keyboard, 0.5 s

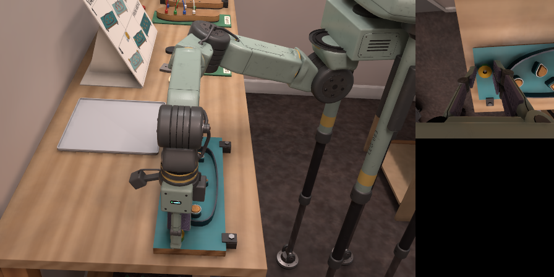R -22 642 549, -1 100 0, 7 0 100, 34. Base. Camera 687, 3 60 80, 100 -6 0

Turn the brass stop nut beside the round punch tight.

> d1 w1 q62
